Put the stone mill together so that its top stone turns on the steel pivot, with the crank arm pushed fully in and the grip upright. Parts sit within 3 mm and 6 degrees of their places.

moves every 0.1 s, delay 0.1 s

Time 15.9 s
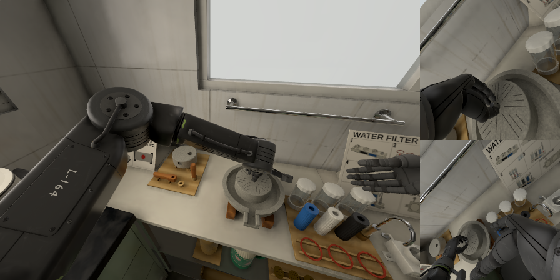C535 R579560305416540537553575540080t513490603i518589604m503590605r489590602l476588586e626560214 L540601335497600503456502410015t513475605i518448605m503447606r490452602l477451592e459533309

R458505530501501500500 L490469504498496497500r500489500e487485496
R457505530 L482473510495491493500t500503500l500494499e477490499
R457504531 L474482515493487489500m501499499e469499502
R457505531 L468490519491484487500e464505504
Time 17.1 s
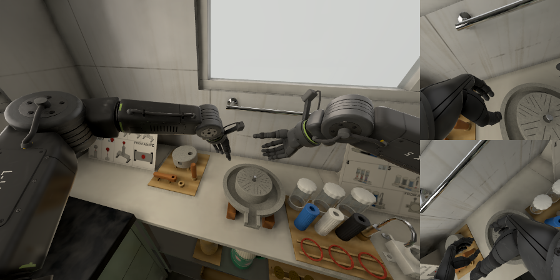C535 R537566339416540537554575539080t513490603i518589604m503590605r489590602l476588586e618549264 L515588351537591485500484401032t513483605i518439605m504438605r489438602l477436592e429534308

R458505531 L466494518491483487500e471509493
R458505531 L466495518491482486500e473511493
R459504530 L466495518491483486500e474511492
R459505530 L466495518490483486500
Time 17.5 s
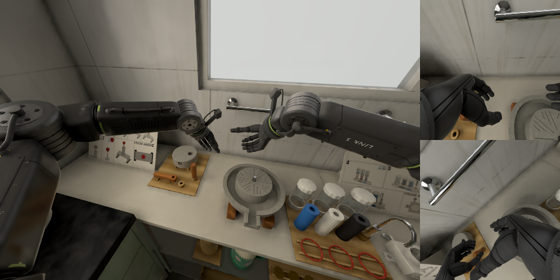C535 R523569350416540537554575539080t513490603i518589604m503590605r489590602l476588586e607547279 L504586358555582484517471406032t513483605i518439605m504438605r489438602l477436592e418537306

R459505530 L466495518490483487500
R459505531501501500500 L467495518490482487500
R459505531 L467495518491482487500
R460507530 L467495518491483486500
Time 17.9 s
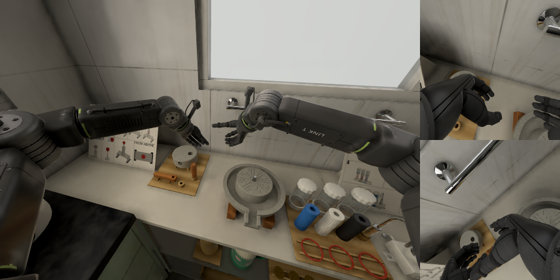C535 R509570361417541537554575539080t513490603i518589604m503590605r489590602l476588586e594547290 L493584365570570488530456415032t513483605i518439605m504438605r489438602l477436592e410541303

R461510529 L467495517491483486500
R466513526 L468495517491483486500
R471514522 L468496517491483487500e488506493
R476515519 L468496517491482487500
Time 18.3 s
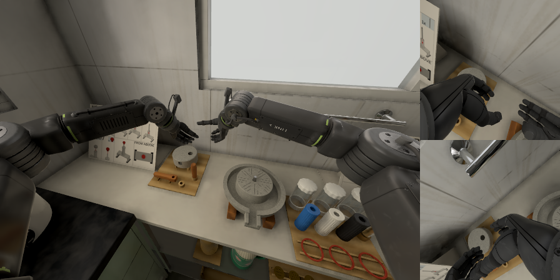C535 R496574371417541538554575539080t513490603i518589604m503590605r489590602l476588586e579548298 L482582371583556497537441428032t513483605i518439605m504438605r489438602l477436592e404545300

R479515516 L469497517491483487500
R481517515 L469500517492485488500
R481518515 L470504517493488490500
R482519515 L469510517496492494500
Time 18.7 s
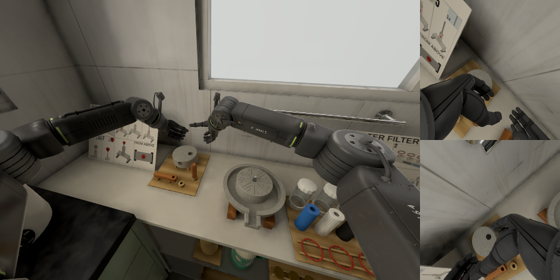C535 R488580377417540538554575539080t513490603i518589604m503590605r489590602l476588586e569551302 L471581378590543509540428443032t513483605i518439605m504438605r489438602l477436592e400547298

R482519514 L470516518
R482519514 L470519518
R483519513 L473521516500499500500
R489513508 L481515511
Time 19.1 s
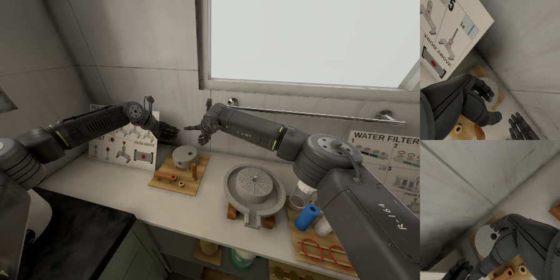C535 R481587383417540538554575539080t513490603i518589604m503590605r489590602l476588586e560555304 L461587385591540512540425447032t513483605i518439605m504438605r489438602l477436592e399552297

R495506503
hold
hold
hold
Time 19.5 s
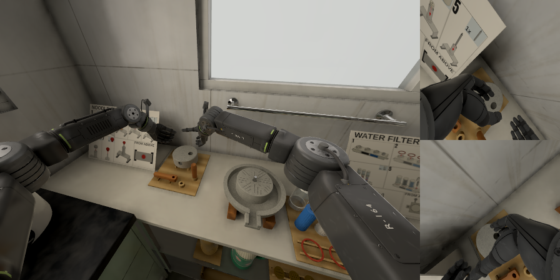C535 R479590384417540538554574539080t513490603i518589604m503590605r489590602l476588586e555557304 L457590388591540512540425447032t513483605i518439605m504438605r489438602l477436592e399555298

hold
hold
R502499499 L502499499
R503499499
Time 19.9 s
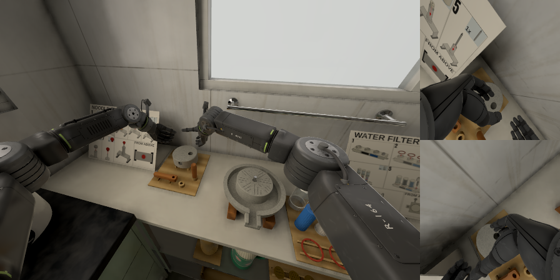C535 R479590384417540538554574539080t513490603i518589604m503590605r489590602l476588586e555557304 L457590388591540513540425447032t513483605i518439605m504438605r489438602l477436592e399555298

hold
L502499498
hold
hold
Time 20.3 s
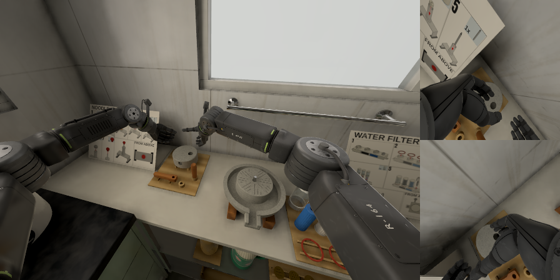C535 R479590385417540538554574539080t513490603i518589604m503590605r489590602l476588586e556557304 L457590388591540513540425447032t513483605i518439605m504438605r489438602l477436592e399555298

hold
Lt503499500i500496500m500499501
Lt519493500i502481499m500489503r500496501l500499500
Lt537473491i506457490m500467502r498479501l496491499
Lt540456477i509453481m501443486r495462495l490479494
Lt524452470i508465478m501446475r493453483l485467483
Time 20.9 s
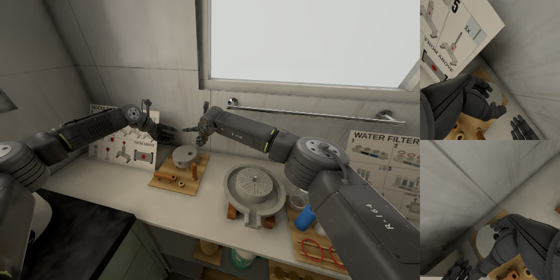C535 R479590385417540538554574539080t513490603i518589604m503590605r489590602l476588586e556557304 L457590388591540513540425447042t534475604i520416604m504423609r489430604l476434591e399555298

Lt507467476i505483485r494462477l487473483
Lt499486490i502490489m500487486l492483484
Lt497495497m500496495r498490489l497493491
Lt499498498
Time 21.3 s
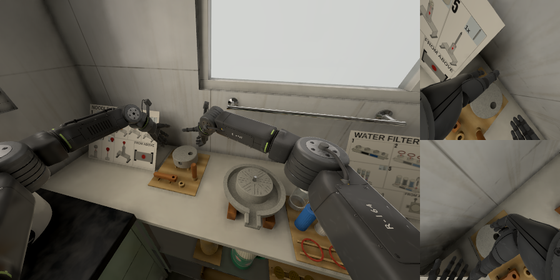C535 R479590385417540538554574539080t513490603i518589604m503590605r489590602l476588586e556557304 L457590388591540513540425447041t559428574i528380582m504370584r482380583l460399573e399555298

Rt503502501i500502499
Rt521514502i503512494m500508499r500503499 Ll499498497
Rt543543494i506523487m501521494r497513495l497504498
Rt543567477i509528479m501531486r495523488l490509493
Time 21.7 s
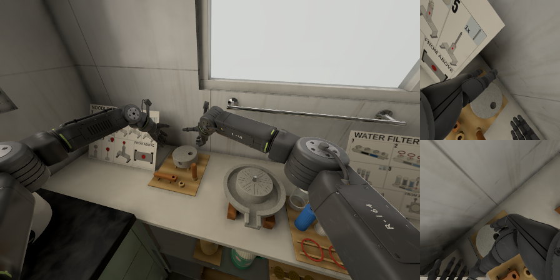C535 R479590385417540538554574539080t520493605i518591603m503592605r489591602l476588586e556557304 L457590388591540513540425447041t558426572i529377578m504368582r481375578l459398571e399555298

Rt523566469i508524479m501531479r493523485l488514487
Rt502544476m501520483r494519483l488512486
Rt497517489m501510490r496512487l491507490
Rt495507496i501503496l494503494
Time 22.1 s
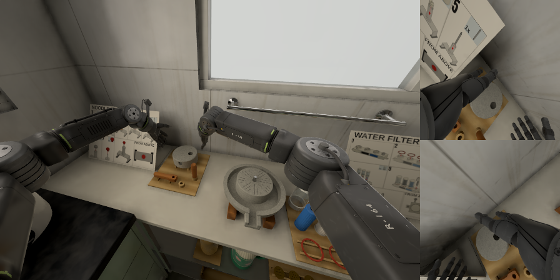C535 R479590385417540538554574539045t563566577i528620582m504629585r482618586l464601575e556557304 L457590388591540513540425447041t558426572i529377578m504368582r481375578l459397571e399555298

Rt497504498
R498506499i500497503m500496505r501495506l500499500 L502506498i500504504m500505506r501504505l501502502
R493518498 L503518498
R490528498500501501500m500496504r501495506 L504528497i500503504m500505506r500503504l500501501e502508501
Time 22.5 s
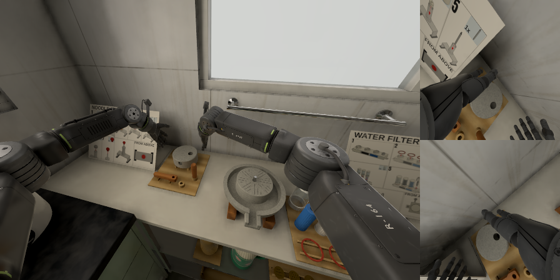C535 R479590385417540538554574539040t558573573i528621580m505631583r481623580l459601573e555558304 L457591388591540513540425447040t558426572i529378580m504369584r481376579l459398572e399555298

R491532498m500496504l500500499 L503532497i499503503m500503503r500504504l500500499
R494532498i500501499 L502531497i499503503l500500499
R498530498500500500500l500501499 L502529498
R500529498i500501499l500501499 L501528498l500499499
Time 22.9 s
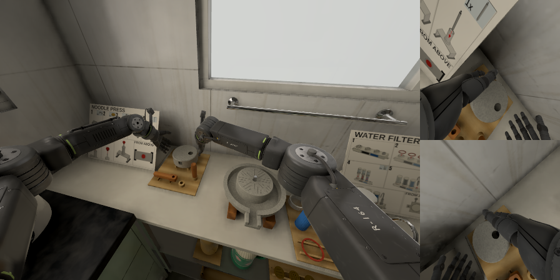C535 R476600385417540539554575539034t558574573i528617586m505626589r482618586l460598576e552563304 L458600387591540512540425447035t558426572i528383585m504375590r481382586l460402576e399558298

R501529498 L501528499l499498498
R498523499 L503522498
R493514499 L509513498l499498497
R488504500 L513505497
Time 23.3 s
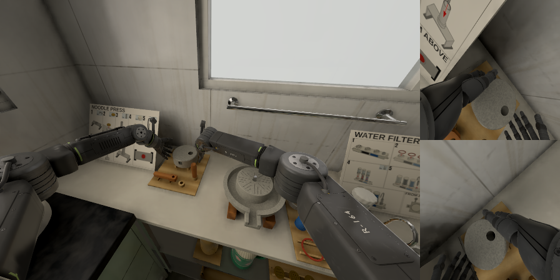C535 R475610385417540538554575539035t558574573i528618585m505625589r482618586l460599576e551568304 L459610387591540512540425447034t558426572i528384585m504375590r481382586l460401575e400562299

R486500500 L516500496l500499499
R484499500i501503496m500499502l499503496 L518499496
R484499501i500502498m500497504r500498502l499502497 L518499496
R483499501i500499501m500491508r501493507l500500499 L519499496
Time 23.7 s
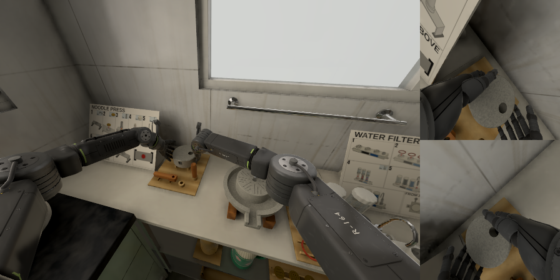C535 R471612385417540539554575539036t558574573i528618584m505628587r481620584l460599575e545569304 L463612386591540513540425447035t558426572i528384585m505373588r481380584l460400574e401562300

R482499500t499500500i499496504m500485513r501488512l500498502 L520499497m500504505r500504505
R483500499t499501500i499494506m500484515r502486513l501498502 L518500497m500505506r500507508
R485499499t498501499 L515500497i500506507m500508509
R486499498t498501499 Li500508509m500510512r501510512
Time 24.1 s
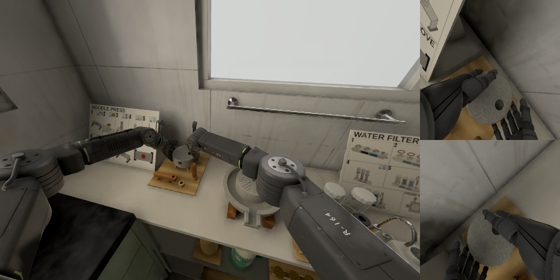C535 R468612387419544540558573537038t557574573i528620582m504631584r480623580l460597577e538568303 L466612386589543515544427448042t558426572i528378578m505367580r481374576l460400574e402561301

Li500509511m500512514r501512514
Rt496503499 Li499511512m500513515r501513515
Rt495503498 Li499511512m500515516r501515516
Li498512513m499517517r501515516
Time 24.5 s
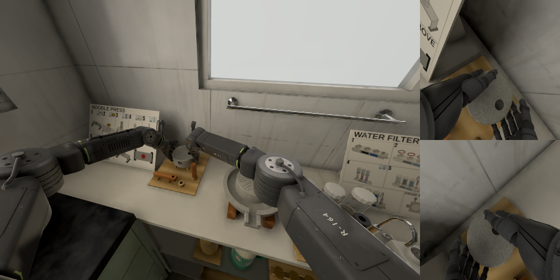C535 R468612387420545540559572536036t554576572i528619582m504630584r480623580l461596578e537568303 L466612386589544515545427448041t558426572i529378579m505367581r481374577l460400574e403561301

Rt498501499 Li498513513m499518518r501517517
Li498513513m499518517r501518517
L515499496i498513512m499520518r502519517
R487493497 L516494496i498513512m499521518r502520518
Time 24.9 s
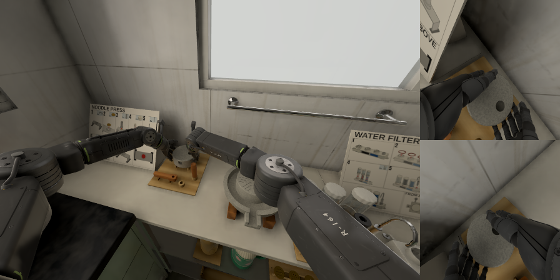C535 R468612387421545541560572536034t550578570i528619582m504631584r480623580l461597578e538568303 L465612386588544515545428448039t558426572i529380582m505370584r480377580l460400574e403560301

R487486497 L516487496i498513512m499522519r503522518
R487475497 L517475495i498512511m499523519r504523518e503494503
R487463495 L517463494i498514511m500524519r505524518e503489502
R489454492m501483516 L519454492r506524518e503486502
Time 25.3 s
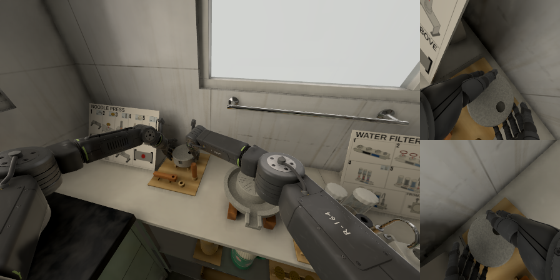C536 R468610386421545540559572536034t550578570i527620582m504631583r480624579l460598577e539566302 L465610386588545515546427449037t558426572i528381584m504371586r479379582l460400574e403559299

R491450490r503485515 L522451490m501524518r506524518e503485501
R496448488501497507500 L527448488500505494500i499513510m501525518r507524518
R502447485 L532446484i499513510m501525518r507525518
R508447480501498507500 L538446480500506494500m501525518r508525518
